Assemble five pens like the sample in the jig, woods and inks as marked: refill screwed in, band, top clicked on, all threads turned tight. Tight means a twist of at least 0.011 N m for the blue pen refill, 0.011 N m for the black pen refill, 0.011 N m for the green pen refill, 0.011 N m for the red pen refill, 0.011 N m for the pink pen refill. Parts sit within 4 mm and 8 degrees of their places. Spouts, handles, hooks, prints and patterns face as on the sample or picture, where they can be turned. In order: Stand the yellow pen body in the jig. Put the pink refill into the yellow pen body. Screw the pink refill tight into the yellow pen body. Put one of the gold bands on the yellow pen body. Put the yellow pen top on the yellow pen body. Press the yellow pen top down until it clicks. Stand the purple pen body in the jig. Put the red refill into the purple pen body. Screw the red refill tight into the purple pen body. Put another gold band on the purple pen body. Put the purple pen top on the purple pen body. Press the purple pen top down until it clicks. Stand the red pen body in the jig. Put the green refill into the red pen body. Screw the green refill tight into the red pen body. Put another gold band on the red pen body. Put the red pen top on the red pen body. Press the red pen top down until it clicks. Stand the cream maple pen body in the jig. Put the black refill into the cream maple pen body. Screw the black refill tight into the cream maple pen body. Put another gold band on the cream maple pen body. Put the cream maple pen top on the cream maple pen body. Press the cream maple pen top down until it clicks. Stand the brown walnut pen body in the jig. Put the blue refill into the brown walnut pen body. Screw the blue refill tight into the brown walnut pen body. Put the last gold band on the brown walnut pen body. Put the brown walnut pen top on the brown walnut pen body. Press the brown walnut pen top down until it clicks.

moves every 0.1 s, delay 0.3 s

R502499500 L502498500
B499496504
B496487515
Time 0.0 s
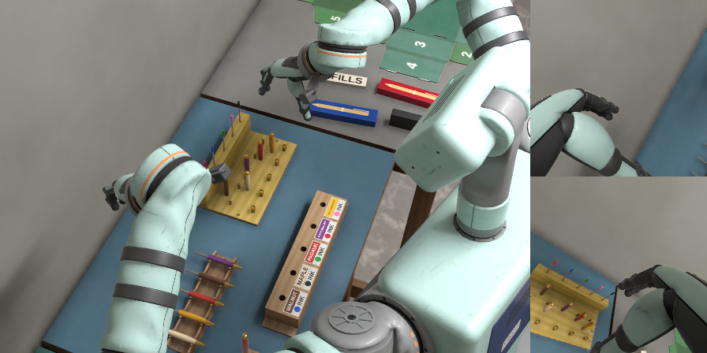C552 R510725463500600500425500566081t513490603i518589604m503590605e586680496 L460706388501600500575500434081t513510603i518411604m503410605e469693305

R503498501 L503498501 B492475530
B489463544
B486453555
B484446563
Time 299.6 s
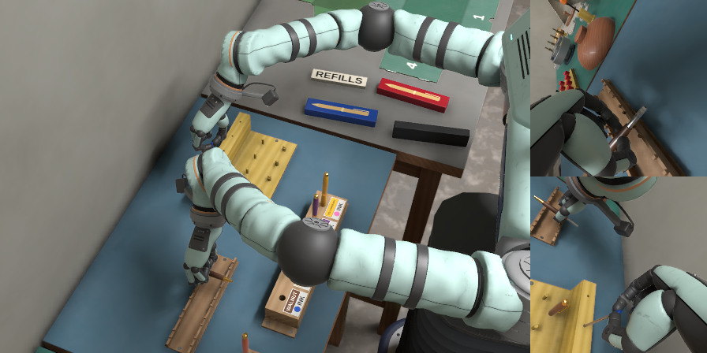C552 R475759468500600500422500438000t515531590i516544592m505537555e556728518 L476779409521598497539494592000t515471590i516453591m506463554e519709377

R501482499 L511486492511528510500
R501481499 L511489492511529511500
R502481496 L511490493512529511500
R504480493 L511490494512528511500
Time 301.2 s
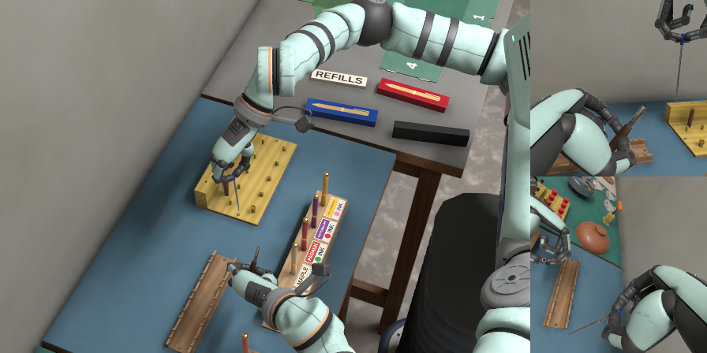C552 R489734426498600499421498438000t515531590i516544592m505538554e549710501 L497759400501562579598516486000t515471590i516453591m506463554e552714301

R528495469 L517506494526493490500e541574497
R527497482499499501500 L514510497519495492500e535560503
R519498493 L509509500511497495500e522538506
R508498500500500500500 L504504502504498498500
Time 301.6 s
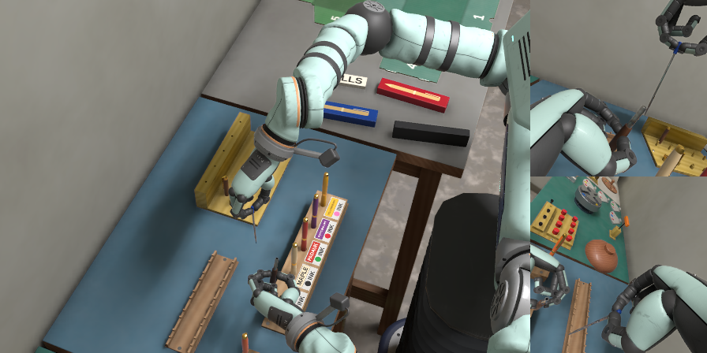C552 R498732408497600499421497438000t515531590i516544592m505538554e547705490 L506760398502526597600506496000t515471590i516453591m506463554e565737295

hold
hold
hold
hold
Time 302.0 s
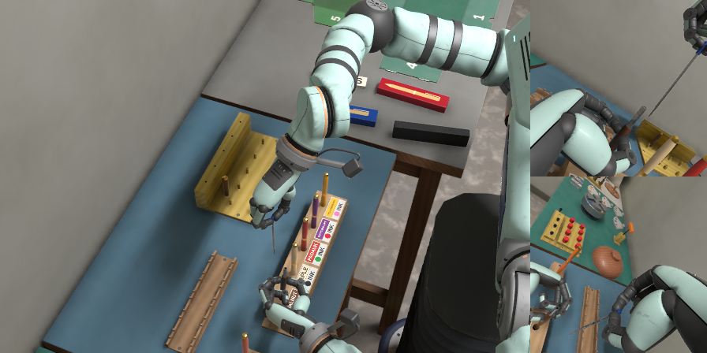C552 R504732405497600499422496438000t515531590i516544592m505538554e547703489 L509763398499513599600500501000t515471590i516453591m506463554e576754296

hold
R502498502
R502498502 L501498502
hold
hold
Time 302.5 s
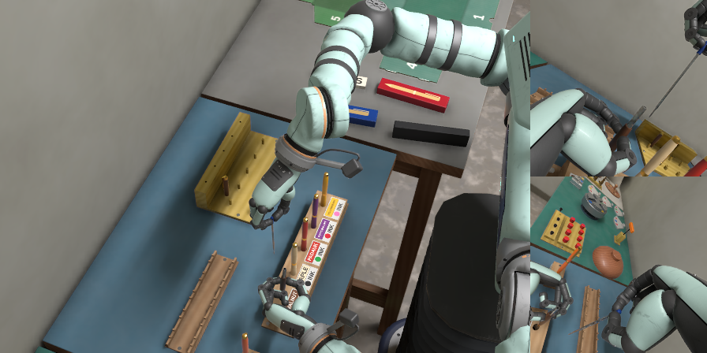C552 R504732405497600499422497438000t515531590i516544592m505538554e547703489 L509763398499512599600500501000t515471590i516453591m506463554e576754296

hold
L501502501497500498500
L501505501494500496500
L501505501
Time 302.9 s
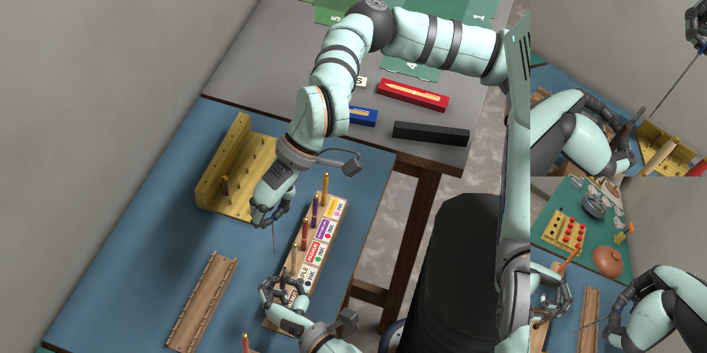C552 R504732405497600499422497438000t515531590i516544592m505538554e547703489 L509763398499512599600500501000t515471590i516453591m506463554e575754296

L501504501
L501504501
L502503500499500500500
L502501500
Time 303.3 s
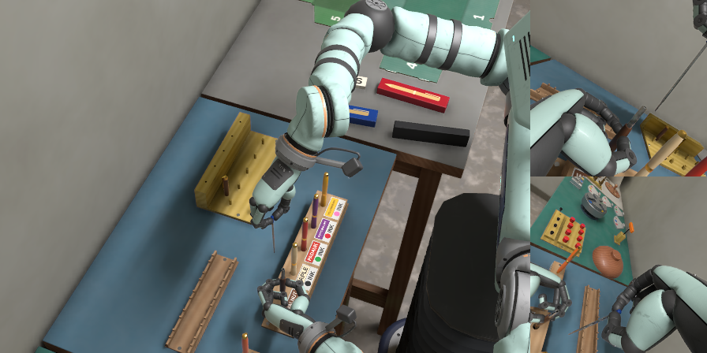C552 R504732405497600499422497438000t515531590i516544592m505538554e547703489 L509765399500517598600496501000t515471590i516453591m506463554e573751295

hold
hold
L502500501498500501500
L503502501496500501500
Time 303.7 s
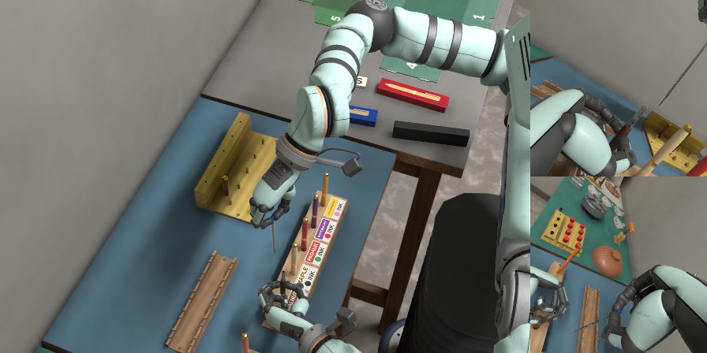C552 R504731405497600499422497438000t515531590i516544592m505538554e547703489 L509767398500518598600496501000t515471590i516453591m506463554e574752296

L501501502
L498500502
L498500500
L499499497
L502499497
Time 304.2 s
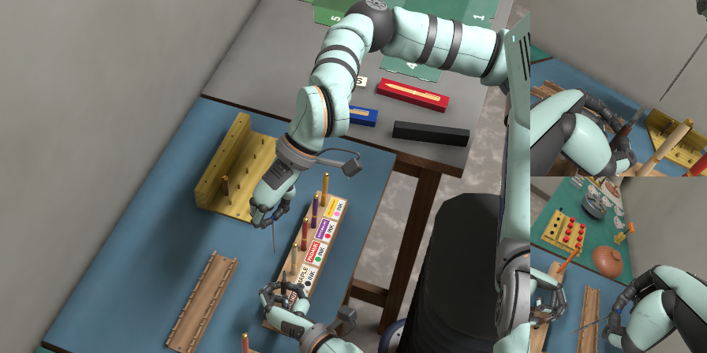C552 R504731405497600499422497438000t515531590i516544592m505538554e547703489 L509768399500522598600497501000t515471590i516453591m506463554e573751296

L504499499
L503499501
L501499503
L501500503
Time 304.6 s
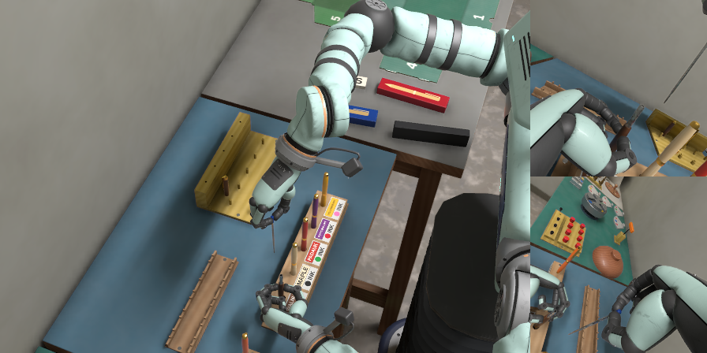C552 R504732405497600499422497438000t515531590i516544592m505538554e547703489 L508769398500522598600497501000t515471590i516453591m506463554e573750295

L501501501
L501502500
L502502500
L502501501
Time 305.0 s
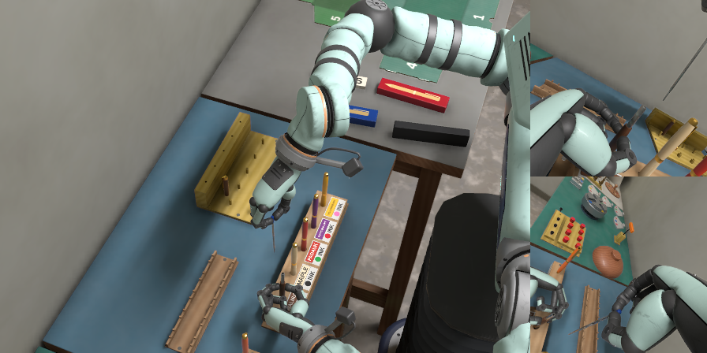C552 R504731405497600499422497438000t515531590i516544592m505538554e547703489 L509769398500521598600497501000t515471590i516453591m506463554e573751296

L501500501
hold
hold
L500496500501500499500
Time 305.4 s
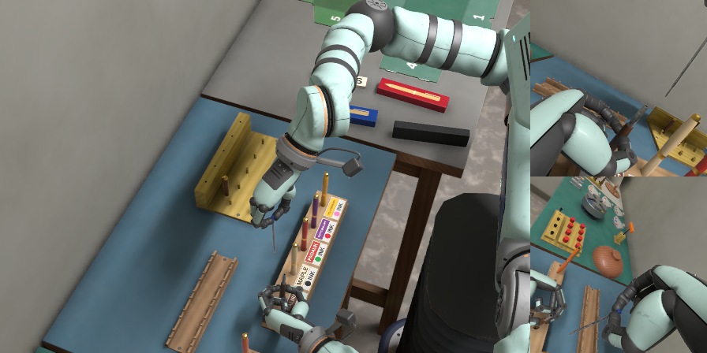C552 R504731405497600499422497438000t515531590i516544592m505538554e547703489 L509770398500522598600497501000t516471590i516453591m506463554e573752296

L500493501502500497500
L502494501502500498500
L504496502
L502498502
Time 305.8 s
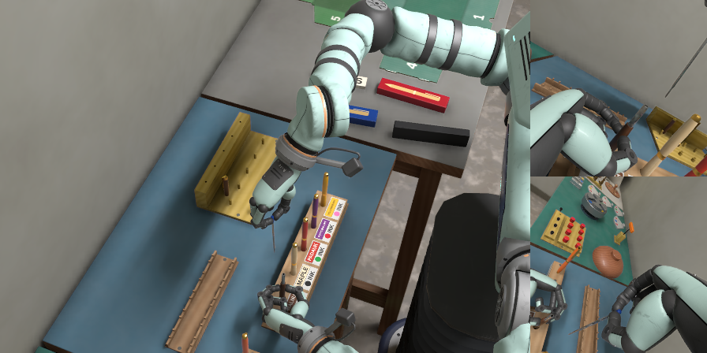C552 R504732405497600499422497438000t515531590i516544592m505538554e547703489 L509770398500521598600496501000t516471590i516453591m506463554e573752296

L499499502
L498500500
L499499498
L502499497
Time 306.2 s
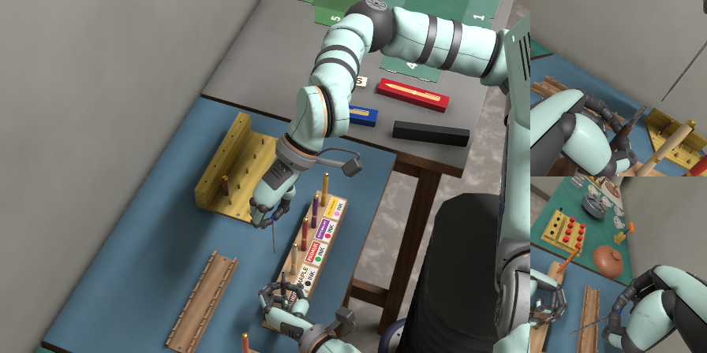C552 R504731405497600499422497438000t515531590i516544592m505538554e547703489 L509769399500519598600495501000t515471590i516453591m506463554e573751296

L504499498
L503499501
L501499503
L500500503
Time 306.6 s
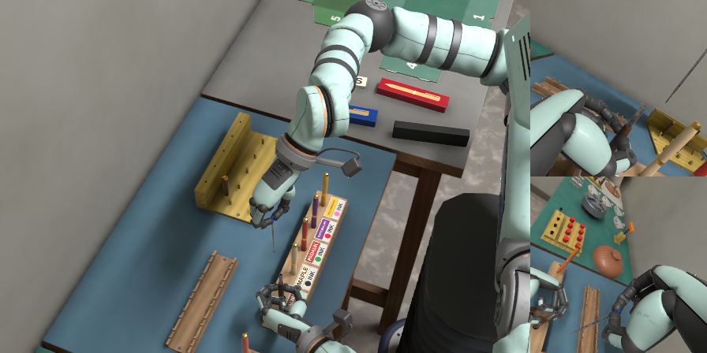C552 R504732405497600499422497438000t515531590i516544592m505538554e547703489 L508769398500519598600495501000t515471590i516453591m506463554e573751296

L501501502
L501502501
L501502500
L502501500
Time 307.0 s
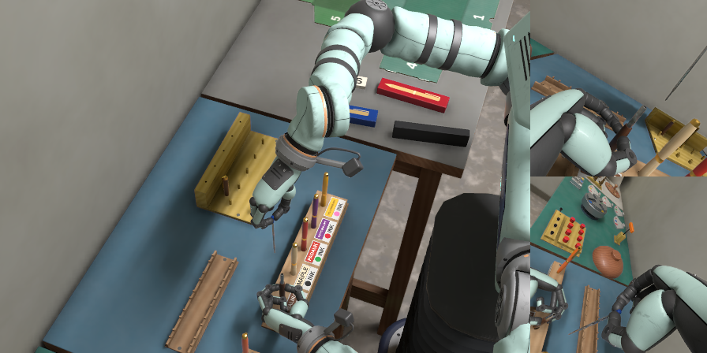C552 R504731405497600499422497438000t515531590i516544592m505538554e547703489 L509770399500519598600495501000t515471590i516453591m506463554e573752296

hold
L501498501
hold
hold
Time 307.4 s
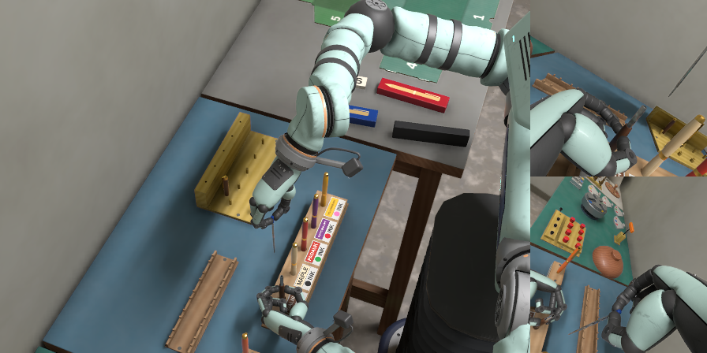C552 R504731405497600499422497438000t515531590i516544592m505538554e547703489 L509771398500519598600495501000t515471590i516453591m506463554e574753296

hold
L500500500500500502500
L500501499500500503500
L502501498
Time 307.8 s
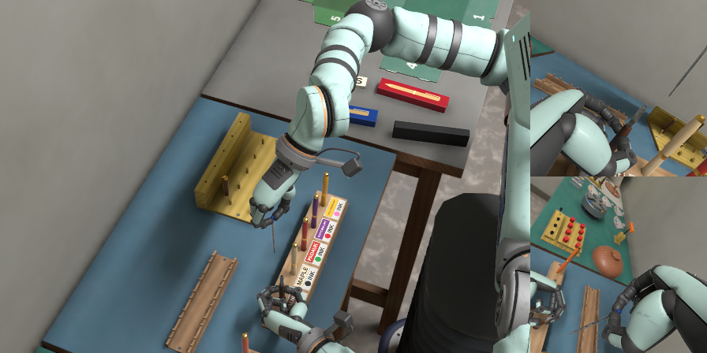C552 R504732405497600499422497438000t515531590i516544592m505538554e547703489 L509771399500519598600495501000t515471590i516453591m506463554e573753296

L505500499
L505500502
R502499500 L503500504
R505500495499500501500 L500499505
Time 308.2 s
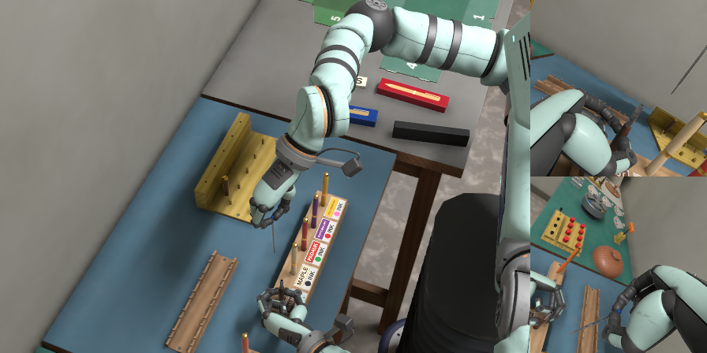C552 R504731405497600499422497438000t515531590i516544592m505538554e547703489 L509772398500519598600497501000t515471590i516453591m506463554e575755297

R508502489499500502500 L498499503
R509503486499500502500 L498500499
R509504486499500502500 L499500497
R509506489499500502500 L502499497
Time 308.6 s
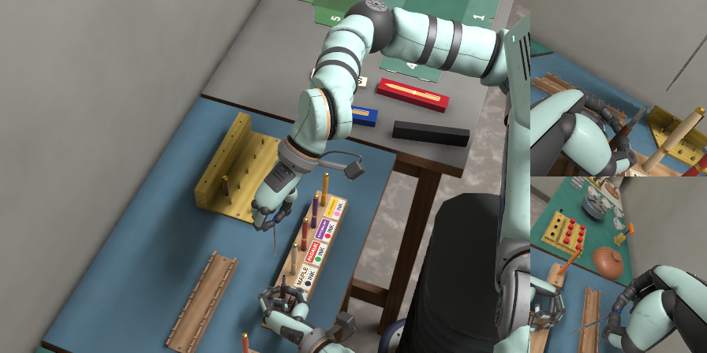C552 R505732403496600498422495438000t515531590i516544592m505538554e547703489 L509773399500519598600497501000t515471590i516453591m506463554e575756297

R507507492 L504499498
R504505497 L503501501498500501500
R502501500 L501502503497500501500
L501500502497500500500
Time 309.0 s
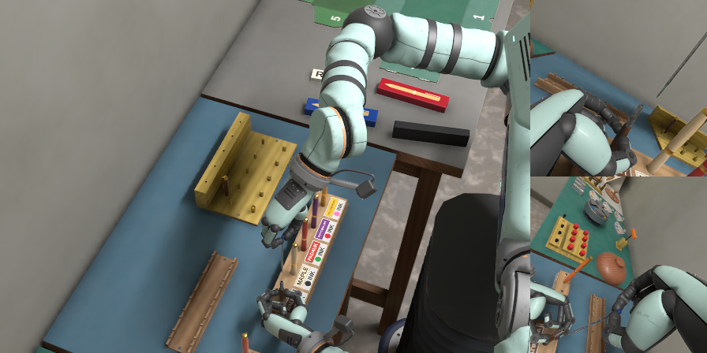C552 R508735397493600497422493438000t515531590i516544592m505538554e546704485 L509773398500519598600497501000t515471590i516453591m506463554e575756297

L501499501
hold
hold
R501501500
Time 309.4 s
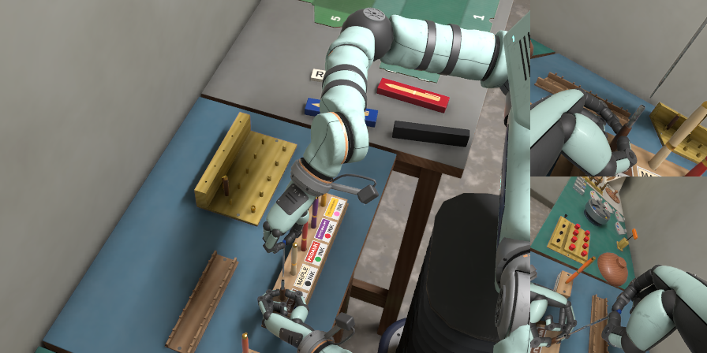C552 R508736397493600497422493438000t515531590i516544592m505538554e546705485 L509774398500523597600498501000t515471590i516453591m506463554e574755297

R501505500
R501506500
R501506500
R501506501
R502506501
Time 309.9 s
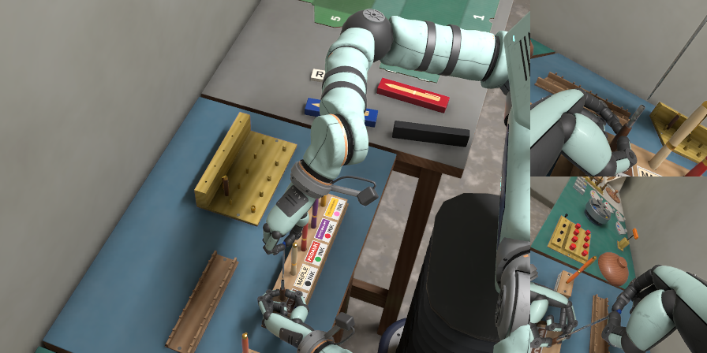C552 R508737396493600497422493438000t515531590i516544592m505538554e546706485 L509774398500523597600497501000t515471590i516453591m506463554e574755297

R502503501
hold
hold
R501508501
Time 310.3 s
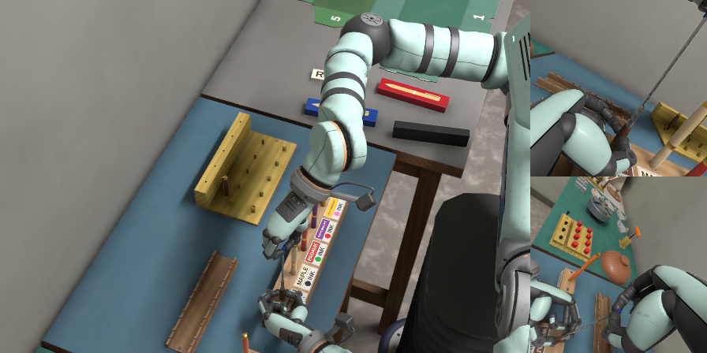C552 R508741396493600497422493438000t515531590i516544592m505538554e546708485 L509774398500523597600497501000t515471590i516453591m506463554e574755297

R500519501
R501524501t502504498i500497498
R501526501
R501525501
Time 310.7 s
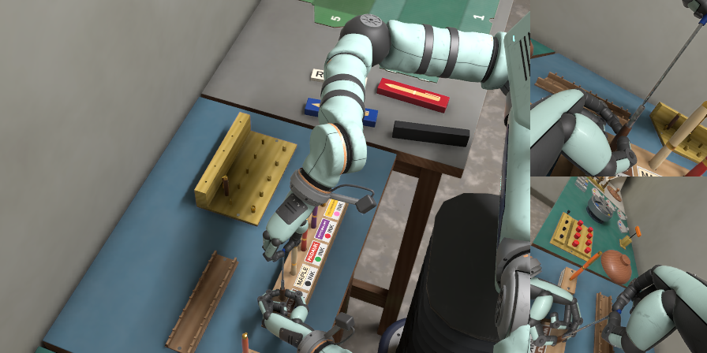C552 R508743396493600497422493438000t515531590i516544592m505538554e546709485 L509774398500523597600497501000t515471590i516453591m506463554e574755297

R502523501
R502517501499500500500
R502511501
R502507501
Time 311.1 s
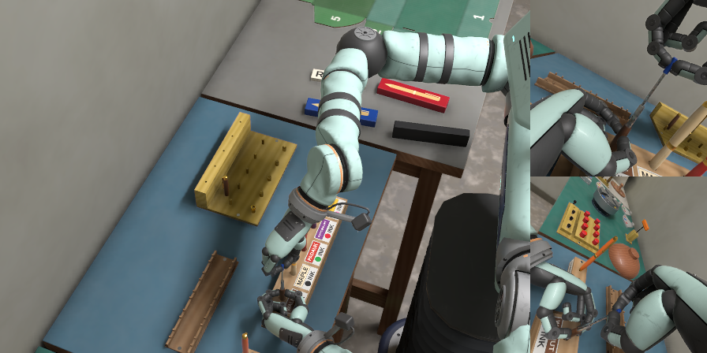C552 R508755396493600497422493438000t516531590i516544592m505538554e545716485 L509774398500523597600497501000t515471590i516453591m506463554e574755297

R502506501
R503503501t500503499 L502498501
R504499502t499502499i500498499m500500501 L503498502
R505498503m500499502 L504498502
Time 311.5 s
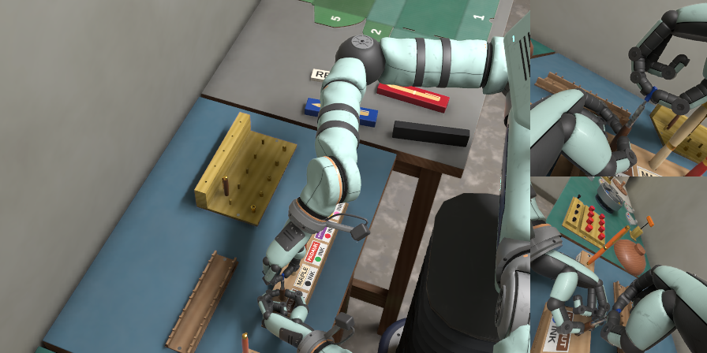C552 R508761396493600496422492438000t516531590i516544592m505538554e545721486 L509774398500523597600497501000t515471590i516453591m506463554e574755297

R505499503 L504498501
R504499502 L503498501
Lt501497499i500504499m500499500
hold
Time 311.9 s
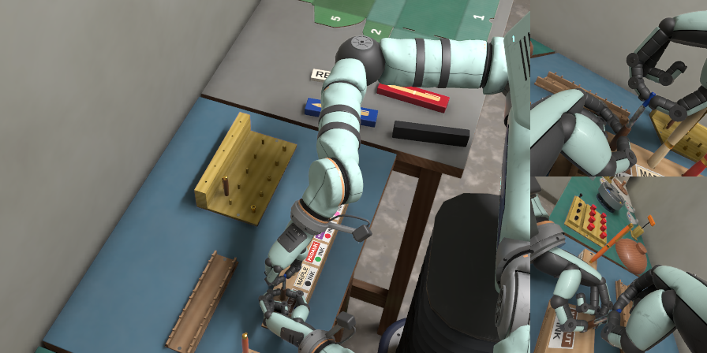C552 R509762397493600496422492438000t516531590i516544592m506537555e545721487 L509774399500523597600497501000t515471590i516453591m506463554e574755297

hold
Rt500501500i500499500
Rt501500500i500499500
Rt500499500i500501500
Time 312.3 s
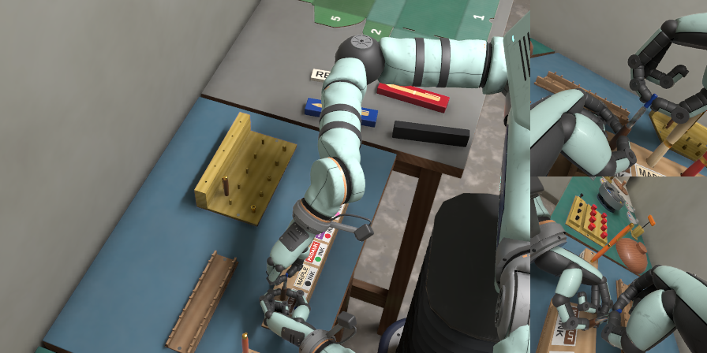C552 R510762397493600496422492438000t515531590i516545592m506537556e545721487 L510774399500523597600497501000t515470590i516452592m506463554e574755297

Rt500498500i500502500
Rt500497500i500503500
Rt500497500i500503500
Ri499504500
Ri499504500m500500503
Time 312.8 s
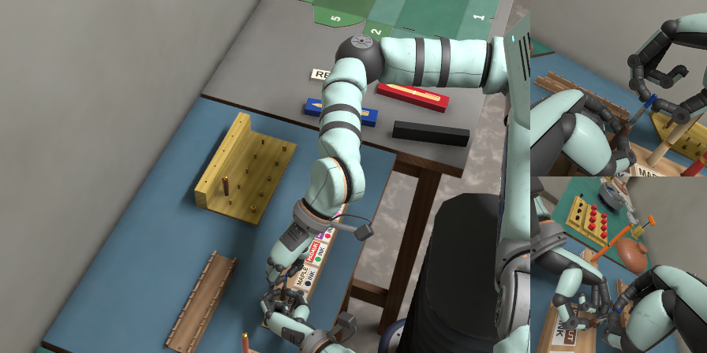C552 R510762397493600496422492438000t516530590i516546592m506537556e545721487 L510774399500523597600497501000t515470590i515452592m506462554e574755297

Rt499500500m500500505
hold
R501498501501498498500m500500503
R501498501503494495500
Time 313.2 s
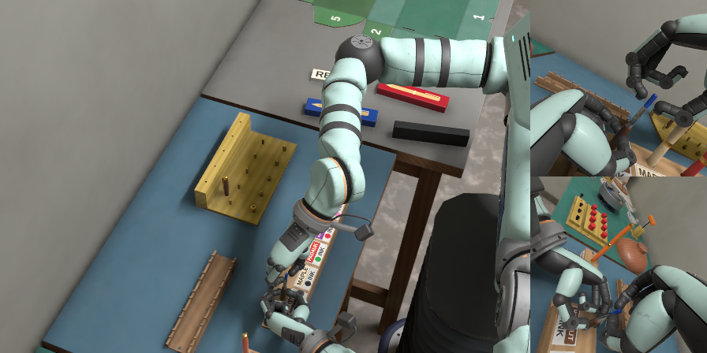C552 R510762397493600496422492438004t515527590i515550592m506537557e545721487 L510774399500523597600497501000t515470590i515452592m506462554e574755297

R499500502504486495500m500500501
R495501504502477497500
R494501503500468499500
R495500498500461500500
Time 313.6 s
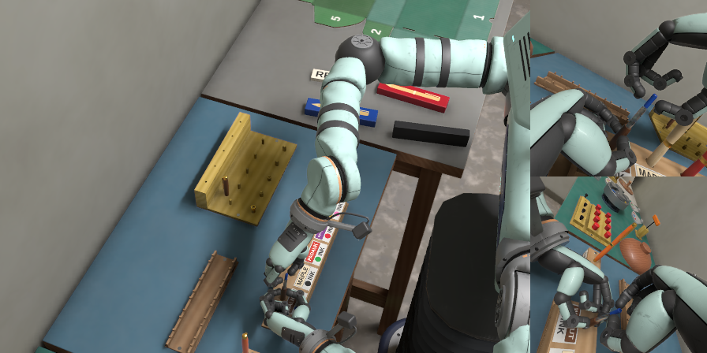C552 R510762397497600498424497435004t515527590i515552592m506536561e545721487 L510774399500523597600497501000t515470590i515452592m506462554e574755297

R497499490500459501500
R501498481500461501500
R505498480500470501500
R506499486500484501500
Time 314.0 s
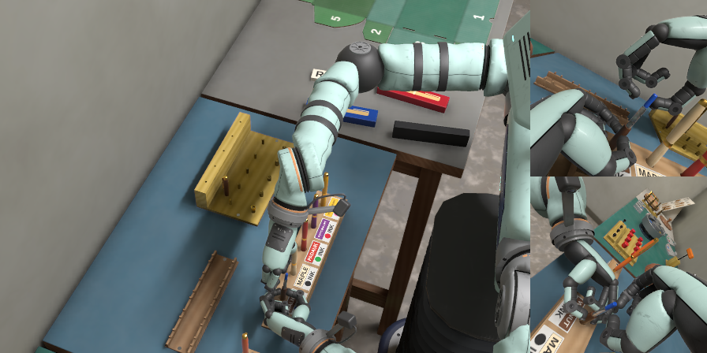C552 R507763398501600500462500408004t515527590i515552592m506536562e545726486 L510774399500523597600497501000t515470590i515452592m506462554e575755297

R507499493500494500500
R510499499
R510499502
R506499505
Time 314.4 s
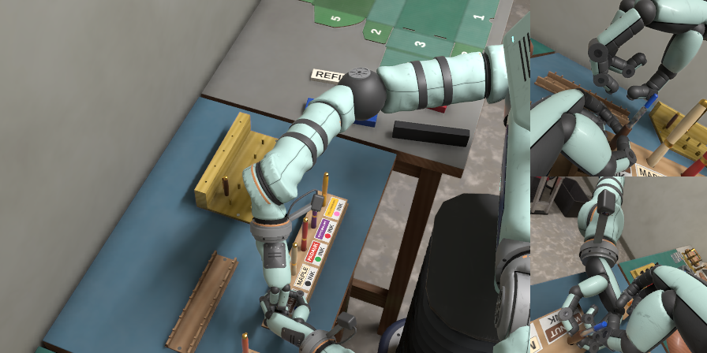C552 R508763390500600500505500400004t515527590i515552592m506536562e546729473 L510774399500523597600497501000t515470590i515452592m506462554e574755297

R503499507
R502499509500500501500t504499501
R502499509
R502499509t505498501
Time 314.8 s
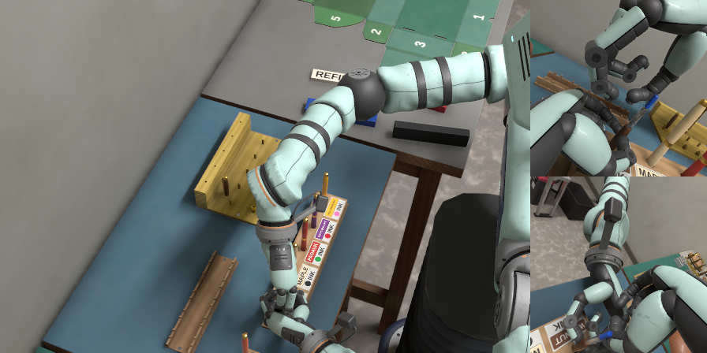C552 R510764390500600500506500400004t512528590i515552592m506536562e545729474 L510774399500523597600497501000t515470590i515453592m506462554e575755297

R500499507t505497501 Li501505497
R495499503t506496501
R495498496
R499497489t503497501
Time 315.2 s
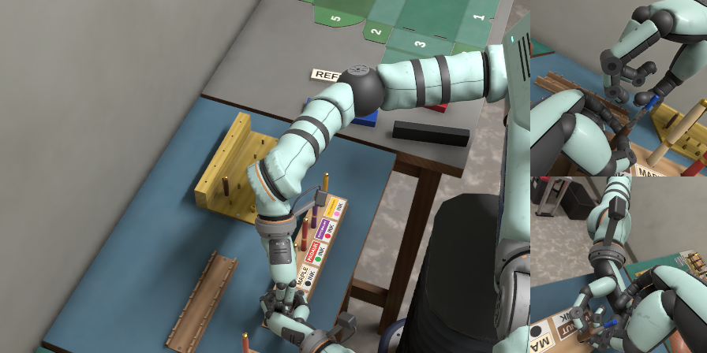C552 R510764393500600500507500400002t512529590i515552592m506536562e545730477 L510774399500523597600497501000t515470590i515453592m506462554e575755297

R505497488t500498501
R510498494t498501500
R510498501t497502500
R506499505t499503499
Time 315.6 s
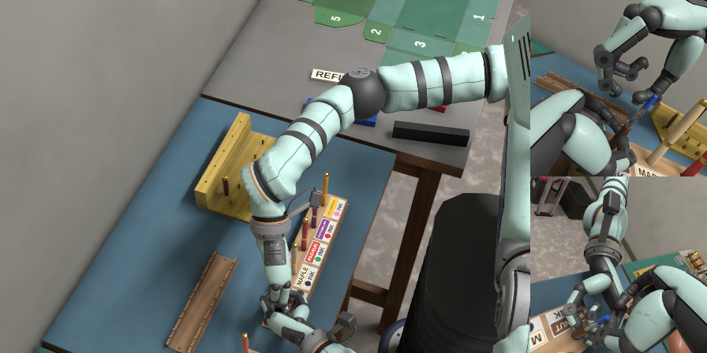C552 R508764391500600500506500400006t518526591i515552592m506536562e546729473 L510774399500523597600497501000t515470590i516453592m506462554e575755297

R503499507t501503499
R502499508
R502500509t502501500
R502500509t503500500
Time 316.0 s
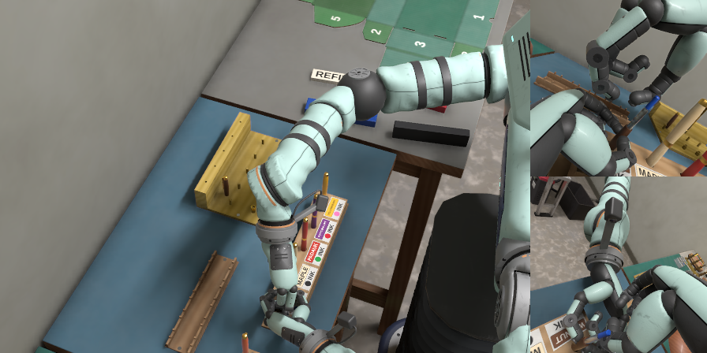C552 R510763390500600500507500400006t513526591i515552592m506536562e546730474 L510774399500523597600497501000t515471590i516453592m506462554e575755297

R499499507t503499501
R493498504t504497501
R493498501
Lt500498500
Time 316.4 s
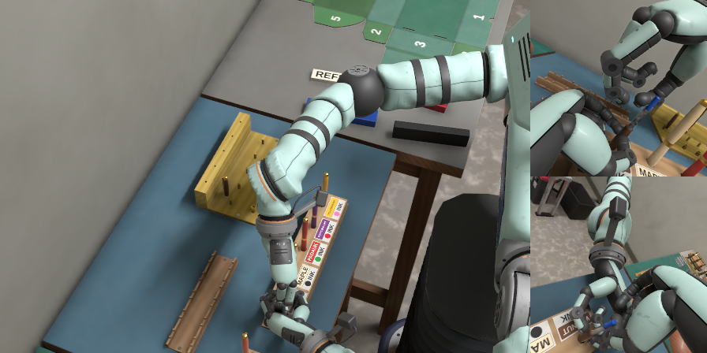C552 R510764393500600500507500400002t513530589i515552592m506536562e545730477 L510774399500523597600497501000t515471590i516453592m506462554e575755297

Rt499499500
R501498501
hold
hold
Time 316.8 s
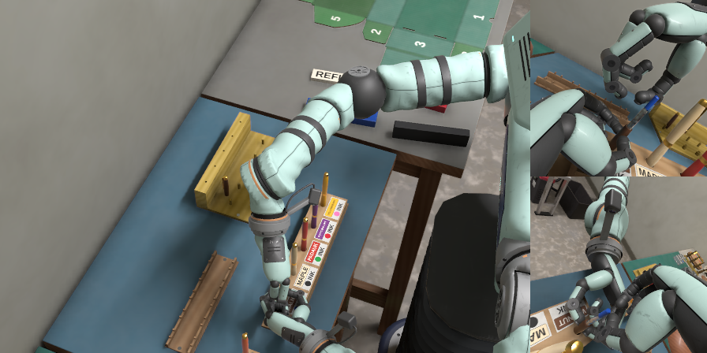C552 R507764393500600500506500400004t516527590i515552592m506536562e545730475 L510774399500523597600497501000t515471590i516453592m506462554e575755297

R503498493
R505498486
R509498490
R512498498
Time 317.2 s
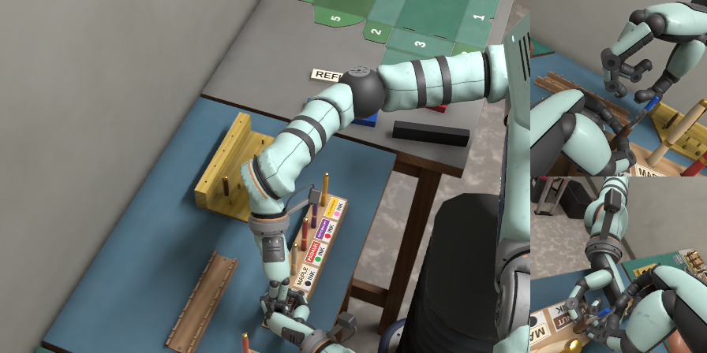C552 R507764393500600500506500400004t515527590i515552592m506536562e545730475 L510774399500523597600497501001t515471590i516453592m506462554e574755297

R508498504
R503498507
R502499509t502499501
R502499509
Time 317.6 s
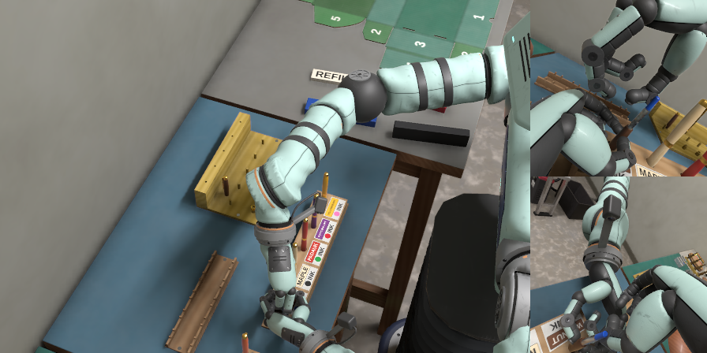C552 R510764389500600500506500400004t514527590i515552592m506536562e546730473 L510774399500523597600497501001t515471590i516453592m506462554e574755297

R502499509t503499501
R501499508t503498501
R497499504t504497501
R494498500
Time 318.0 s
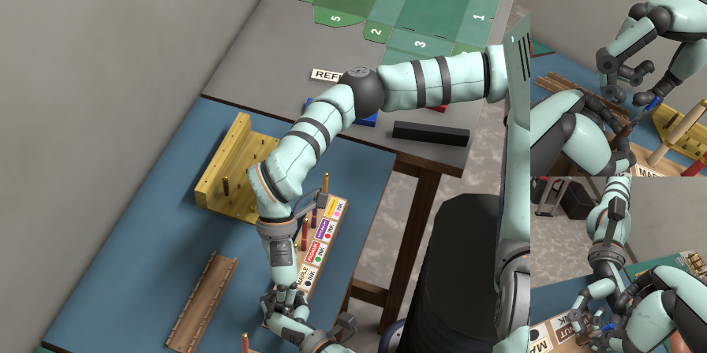C552 R510764392500600500506500400003t513528590i515552592m506536562e545730476 L510774399500523597600497501001t515471590i516453592m506462554e574755297

R496497493t503497501
R502497487t500499501
R508498491t498500500
R511498498t498501500
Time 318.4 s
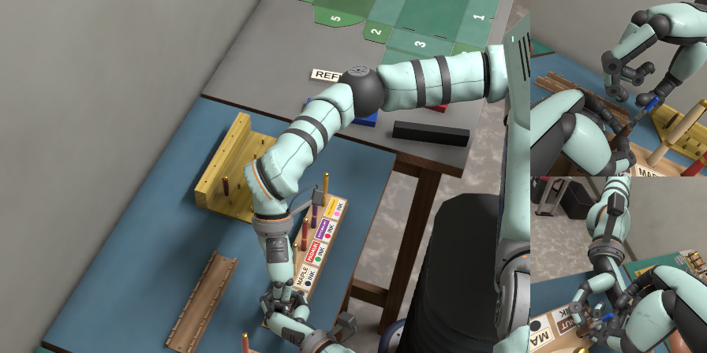C552 R508764393500600500506500400004t516527590i515552592m506536562e545730475 L510774399500523597600497501001t515471590i516453592m506462554e575755297

R507498504
R503499506
R502499508
R502499509
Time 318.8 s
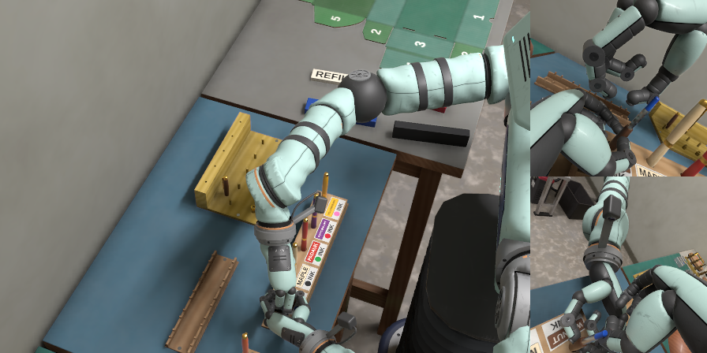C552 R510763389500600500506500400005t514526591i515552592m506536562e546730473 L510774399500523597600497501001t515471590i516453592m506462554e574755297

R502499509t503500500
R501499508t503499500
R497499505t504498500
R494498500
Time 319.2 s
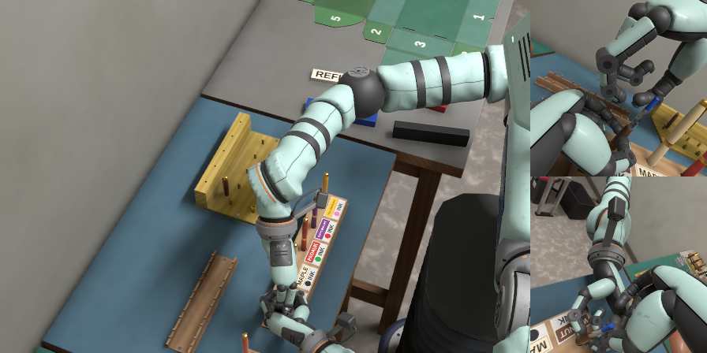C552 R510764392500600500506500400003t513528590i515552592m506536562e546730476 L510774399500523597600497501001t515471590i516453592m506462554e574755297

R496497492t503497501
R502497487t500499501
R508498491t498500500
R511498498
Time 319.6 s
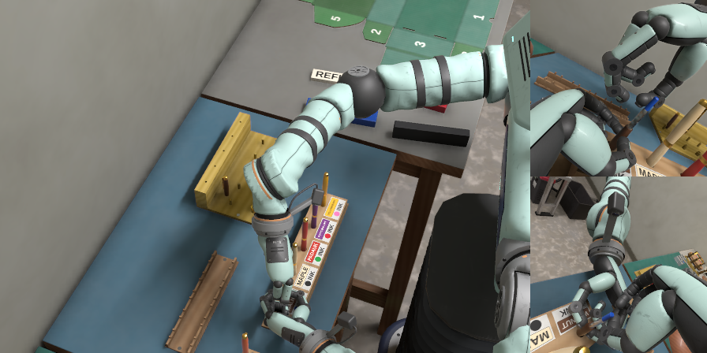C552 R508764393500600500506500400004t516528590i515552592m506536562e546730475 L510774399500523597600497501001t515471590i516453592m506462554e575755297

R507498504
R503499506t501500500
R502499508
R502499509
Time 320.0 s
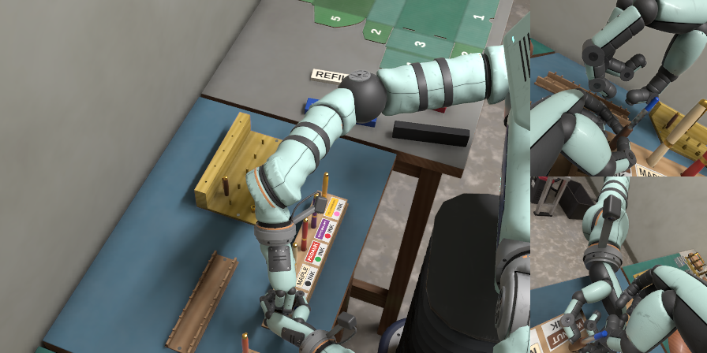C552 R510763389500600500506500400005t514527590i515552592m506536562e546730473 L510774399500523597600497501001t515471590i516453592m506462554e574755297

R502499509t503498501
R501499509
R496498506t503495502
R492498503t503493503
